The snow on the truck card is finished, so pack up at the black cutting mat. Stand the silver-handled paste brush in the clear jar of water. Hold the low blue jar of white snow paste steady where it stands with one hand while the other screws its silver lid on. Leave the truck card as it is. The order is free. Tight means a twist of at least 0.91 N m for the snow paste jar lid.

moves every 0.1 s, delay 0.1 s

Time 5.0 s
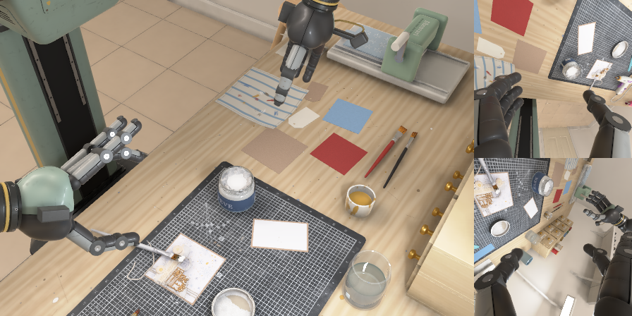C547 R466635354579545541510424564098t500442645i523601631m500557647r477601631e342616362 L525638424475596485468477408098t500559645i523443646m500443646r477443646e518558507

R521516498494504515500 L500500501500499501500
R524519497493505518500
R528524495492506523500 L500499502499499501500
R530525495491506525500e567481487 L500499502499499502500
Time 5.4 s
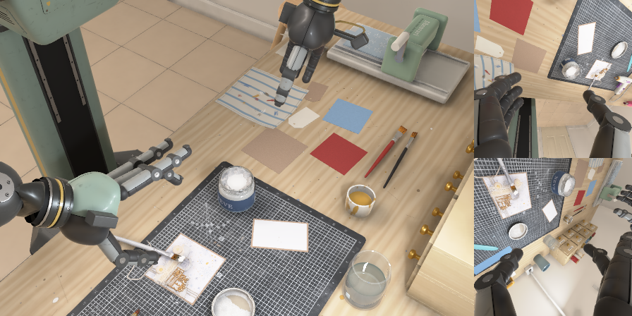C547 R476644352567567531533436569098t500442645i523601631m500557647r477601631e360619357 L525638424474595485469477408098t500559645i523443646m500443646r477443646e518559507

R527522496491506523500e556465490
R523521494491506522500e552460495
R522524494491506522500e557459501 L498499502500499501500
R524528493490506523500e568458509 L499499502e500502497
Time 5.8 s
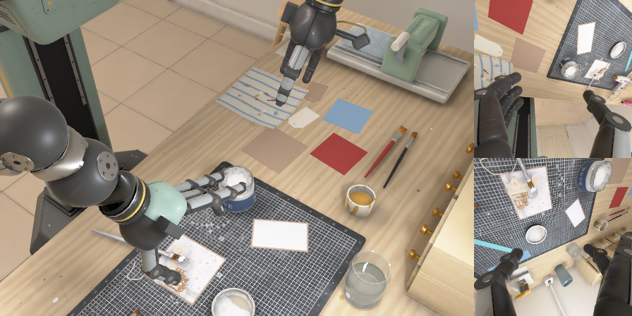C547 R487655349542589516557460572098t500442645i523601631m500557647r477601631e384608354 L525638424472595484470476408098t500559645i523443646m500443646r477443646e519559508

R524529493490505524500e575461519
R522532492490505523500e582471530
R520531493491505520500e578485538 L500499502500499501500
R515530494494503512500e557497532 L499499502
